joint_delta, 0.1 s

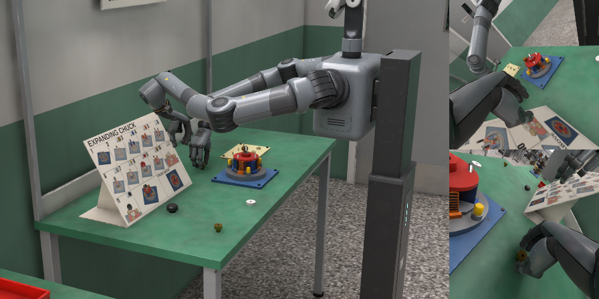R joints 75 31 -89 57 130 -50 -70, 636 -40 28, -1 0 -100, 0 100 0, 35, tips 17 21 124, 26 73 125, 6 72 125, -13 40 66. L joints 60 46 -44 73 106 -90 -75, 611 164 173, 0 0 -100, 34 94 0, 29, tips 17 -24 124, 26 -69 125, 6 -69 125, -13 -40 66. Torso joints 696. Base. Camera -498 1934 813, 44 -84 -31, -89 -46 0

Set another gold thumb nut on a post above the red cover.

R494493503489497499494499t500501500i500500500m500500500r500500500 L500500500500500500500499t500500500i500500500r500500500 B500500500
